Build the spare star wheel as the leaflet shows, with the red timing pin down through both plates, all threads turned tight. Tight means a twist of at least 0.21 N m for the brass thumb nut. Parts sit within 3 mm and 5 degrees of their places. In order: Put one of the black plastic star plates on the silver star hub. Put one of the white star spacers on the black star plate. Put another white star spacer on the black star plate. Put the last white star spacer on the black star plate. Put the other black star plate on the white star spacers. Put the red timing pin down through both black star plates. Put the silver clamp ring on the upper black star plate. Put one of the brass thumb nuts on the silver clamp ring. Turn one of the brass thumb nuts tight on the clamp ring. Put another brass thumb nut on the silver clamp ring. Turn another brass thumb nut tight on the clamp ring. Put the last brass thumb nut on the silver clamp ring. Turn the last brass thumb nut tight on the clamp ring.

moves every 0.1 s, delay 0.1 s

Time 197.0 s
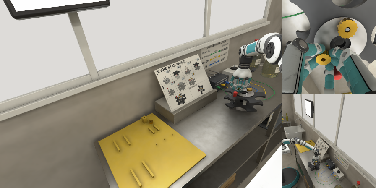C529 R650634463493599492445489417017t500474646i512497648m505507647r493512650l471493647e624545374

R499501502503499498500t500500499i502500500
R498500502503499498500t500499499i502499500m499500499r499500499
R498500503503499498500t500498500i502499500m499500499l499499500
R498500503503499498500t500496500i504498500m500502498r496501499l496498500
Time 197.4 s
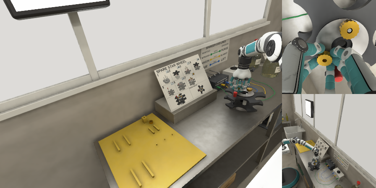C529 R650635463496600495447494416021t500473645i515498648m507510648r493515650l471493647e623543373

R498499503503499498500i504497500m500501498r495501499
R498499503503500498500t500499500i503497499m500500497l498499500
Rt500501500r496499499l501500500
R499499501501499499500t500502500i499498499m498498497l502501500
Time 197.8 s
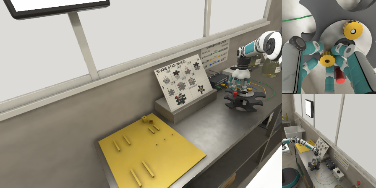C529 R650635465499600498447498415030t500470645i519495648m511514648r489518649l468491647e622541373

R499498501501499499500t500502500i498499500m497497497l503501500
Rt500503500i498501500m497496497l503501500
Rt500503500m496495497r501498500l503501500
R499498500501500500500t500503500i498502500m495494497
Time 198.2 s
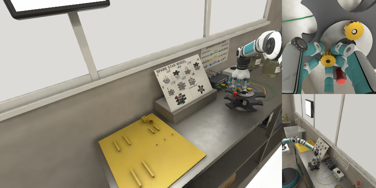C529 R650635465500600499448499415029t500473645i519494648m512515647r487518649l471492647e622540373

Rt500503500i497502500m495493497
Rm494493497r502498500
Rt500502500m494492496r502498499
Ri497502499m493492496r503498499
Ri497502498m493491495
Rr503498499
Ri497502498m492490495r504497499
R499499501501501500500t500499501i494502497m496496497r505493496l505500499
R499499501501502500500t500502502i495501498m498498499l507501500
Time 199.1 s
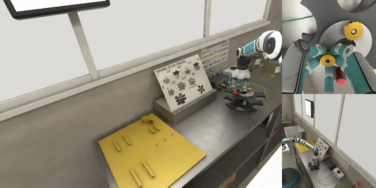C529 R650635465500600499448499415025t500477645i518495649m511514648r488517650l472493647e622540373

R499499501501504500500r504494497
R499499501500505500500t500503501l506501500
R498498500500512500500t500503498i488504494m493491495r508487493l507502496
R498499500501525500500t500508495i481506489m488485490r512481488l513504492
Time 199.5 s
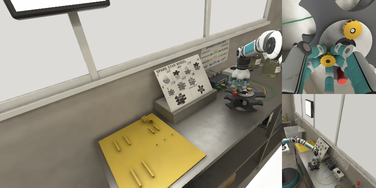C529 R650635465500600499444499417025t500478647i518494649m512514648r489517650l478493648e622540373

R498499500501538500500t500506495i483506490m489487491r511483489l510503493
R498498500501547500500t500504498i487505493m491491494r508486492l506502497
R499498501500551500500t500502499i490505495m493494496r506489494l504501498
R499497501500552500500t500502499l503501498
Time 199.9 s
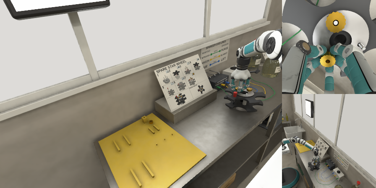C529 R649635465500600499411500455022t500478646i517493648m511513647r490516649l479493646e622540372

R499498501501553499500t500501499i491505495m494495496r506491495l503501498
R499498501501553499500i492504496m495496497r505492496l502501499
R500497501501553500500i491505495r506491495
R500498501501553500500t500504499i488506494m493493496r508489494l505503498
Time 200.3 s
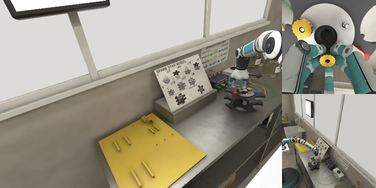C529 R649635465500600499405500531023t500477646i517493648m511513647r489515649l478492646e621540373

R500498501500553500500t500507497i485507492m491491494r510487492l508504496
R500497500500553500500i484507491l509504496
R501498500500553500500t500505498i486507493m492492495r509488493l507503497
R501498500500552499500i488506494m493494496r508489494l505502498
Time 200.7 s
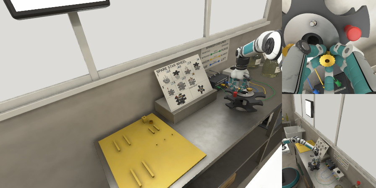C529 R648635465500600499454500589022t500477646i517493648m511512647r489515649l478493646e622540373

R500497500500552499500t500503498i489506494m494494496r507490494l504502498
R500498499500553500500t500502499i490506495m495495497r506491495l503501499
R501498499501552500500i492505495m496496497r506492495l502501499
R501498499500552500500i491505495l503501499
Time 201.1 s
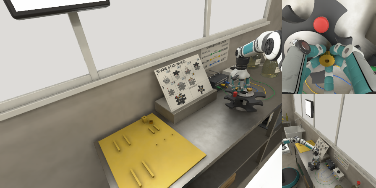C529 R649635466500600500539501592023t500477646i517493648m511512647r489515649l478492646e622540373

R500498499500552500500
R500498498500552500500t500503499m495495497r507491495l504501498
R500498498500552500500i490506495l505501498
R500498498500552500500t500504498i490506494r507490494
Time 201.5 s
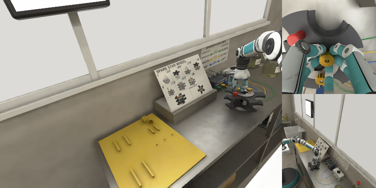C529 R649635466500600500592500538023t500477646i517493648m511513647r489516649l477492647e622541373

R499498498500552500500
R499498498500552500500t500502499i491506495m496496497r506491495l504500498
R499498498500552500500t500502499r507490495
R499497498500552500500t500503499i490506495m495494496r508489494l505501498
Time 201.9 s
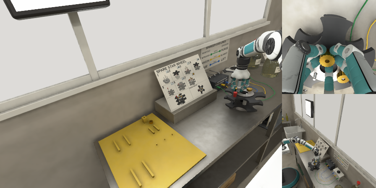C529 R650635466500600500596500472023t500478646i516494648m510513647r488516649l477492647e622541373

R498497499500552500500i489506494m495493496r507487493l507501497
R498497499500552500500t500504498r503484493
R497497498500552500500i491506495r499483494l506501498
R497497499501553500500t500502499i492505495m497494497r497486495l505501498
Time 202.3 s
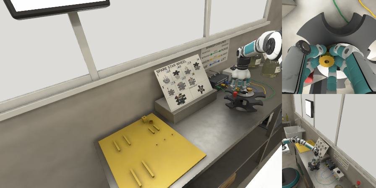C529 R650635465500600499540499408022t500478646i516495648m509513647r495518648l477492647e622540373

R497497500501544500500m498494497l504503498
R497497500501524500500m498493497l506503497
Ri491504495l506504497
R497497501500501500500t500503499i490504495m498492496r498485495
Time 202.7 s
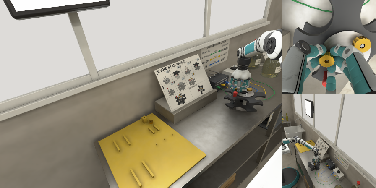C529 R650635465500600500490500400022t500478646i516495648m509513647r494518648l477491646e622540372

Rl506504497
Rm498491496
Rl505504498
R499499499500500500500m499492497r498486496
hold
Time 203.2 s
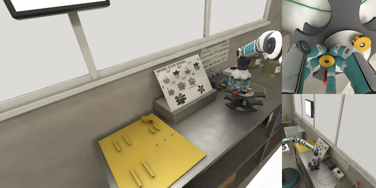C529 R650635465500600499489499401022t500478646i516495648m510513647r494517648l477492646e622540373

hold
hold
R500499499500500500500
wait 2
Ri491504495m498494497r499487495l505506497
R500499499500500500500
hold
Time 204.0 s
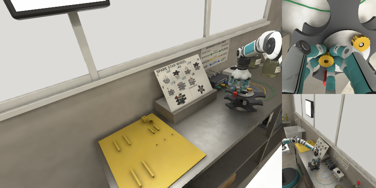C529 R650635465500600498489498401021t500477646i515495648m510511647r494517649l476491647e622540373

hold
hold
R498498500501498500500t500503499i493503496m499495498r503491496l506504498
R497497502502495500500t500501499i497501498m499498499r500495498l503502499
R497497502501493500500t500499500i500499500m500500499r499500500l499500500
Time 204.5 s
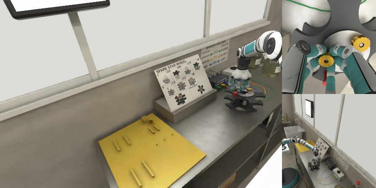C529 R650635465500600499491499400022t500477646i515495648m510512647r494517648l476492647e622540373

R497497501501491500500i500499500m500500499r499500500
R498498501501479500500i500499500r499499500l498499500
R498498500500465500500t500498500i500499499m500499499r498499499
R498498500500455500500t500497500i501499499m501499499r498500499l497499500
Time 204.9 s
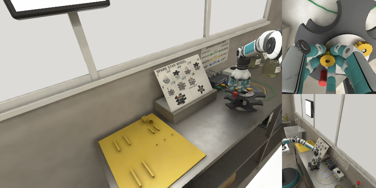C529 R650635465500600500515500401026t500477646i518494648m511515648r493520649l475492647e622540373

R498498500500450501500t500494500i505498499m504503499r495503499l495498500
R499498499500447501500i508497498m505506498r493504498l496499500
R500498499501447500500t500498500i509497498m506508498r491505497l498500500
R500498499501447500500i505498500m503506500r494502499l501501500
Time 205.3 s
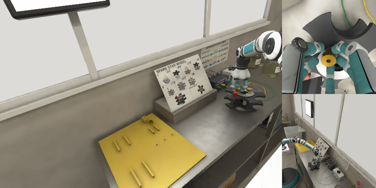C529 R649635466500600500584500446038t500471646i524492646m516520646r486522647l471490647e622540373

R499498498500447500500t500502501m501503501r498500500l502501500
R499499498500447500500i500500501m499500501l503501500
R499499499500448500500i499501500
R500498499500448500500
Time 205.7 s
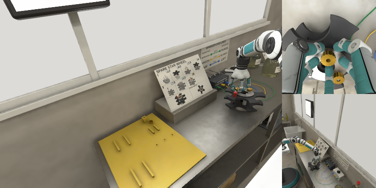C529 R649635466500600500599500512040t500473647i527491647m517523647r484523647l473491647e622540373

R500498499500447500500
R500498499500447500500
R499499499500448500500
R499499499500448500500
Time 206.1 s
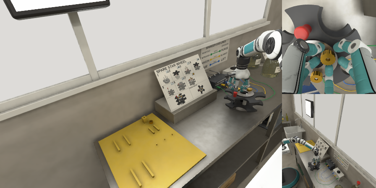C529 R649635466500600500554500584039t500473647i526492647m516522647r484522647l474492647e622540373

R499499498500447500500
R499498498500447500500
R500498499500447500500
R500498499500447500500
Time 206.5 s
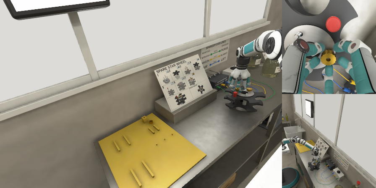C529 R649634466500600500478500598039t500473647i526492647m516522647r484522647l474492647e622540373

R499499499500448500500
R499498499500448500500
R499498499500447500500
R500499499500447500500
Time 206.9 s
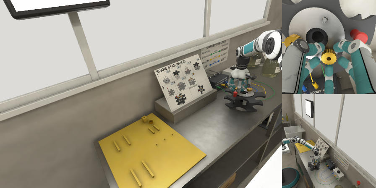C529 R649634466500600500421500561039t500473647i526492647m516522647r484522647l474492647e622540373

R500499499500447500500
R499499498500447500500
R499498498500448500500
R499498499501448500500
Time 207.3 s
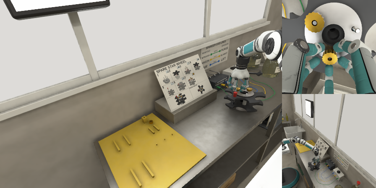C529 R649635466500600499401500487039t500473647i526492647m516522647r484522647l474492647e622540373

R500498499501447500500
R500498499500447500500
R500498499500451500500
R499499499500469500500
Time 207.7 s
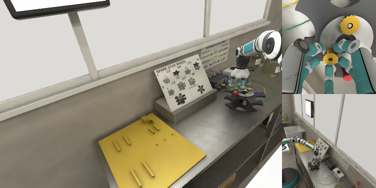C529 R649634466500600500439500421039t500473647i526492647m516522647r484522647l474492647e622540373

hold
hold
hold
R500499498500502500500t500505500i496501500m498497500r502497500l504501500
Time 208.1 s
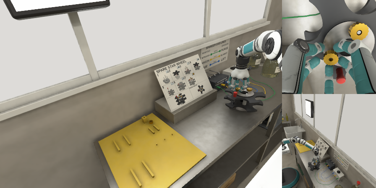C529 R649634466500600500454500411039t500473647i526492647m516522647r484522647l474492647e621540373

R500499498500503500500t500506500i495502500m497496500r503496500l505502500
R500498499500505500500t500506500i495502500m497496500r503495500l505502500
R500498499500509500500i495501500m497496500r503496500l505501500
R500499499500521500500t500507496i490503495m494492495r506492495l510503495
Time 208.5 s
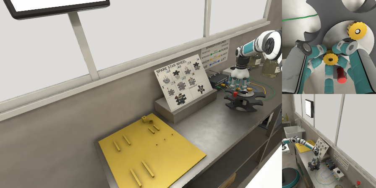C529 R649634466500600499449500414030t500479647i522493647m514519647r487519647l478493647e622540373

R499499499500534500500t500513492i481506488m488484488r511485489l518506489
R499499499501544500500t500499500i498501499m497498499r501499500l501500500
R499498499501550500500t500499501i499502500r500499500
R498497499500553500500t500505498i490505495m492492495r505492496l507502497
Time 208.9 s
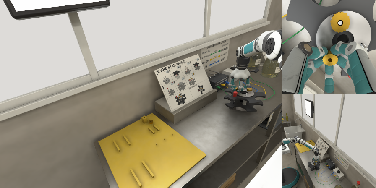C529 R649635466500600500412500452025t500481646i520492646m514517646r488517646l482494645e622540373

R498498500500553500500t500514492i479508487m486483488r512483488l519506488
R499499500500553500500t500517490i477509485m485482486r513482487l521507486
R498498500500553500500t500514492i480508488m488485489r510486490l517506489
R498497500500553500500t500513493i481508489m488486490r509487491l515506490
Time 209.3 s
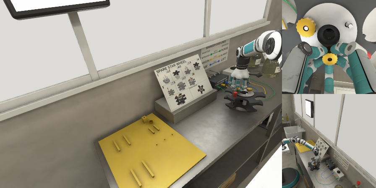C529 R649635466500600499404500529022t500481646i519492646m513516646r489515645l484494645e622540373

R498497500501553500500l516506490
R498497500501553500500
R497497500500553500500
R497497501500553500500
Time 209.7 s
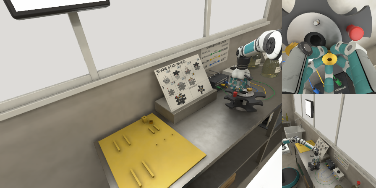C529 R649635465500600500453500588022t500481646i519492646m513516646r489515645l483494645e622540373

R497497501501553500500
R497497501501553500500m490486491l517506490
R498497501500553500500
R498497502500553500500
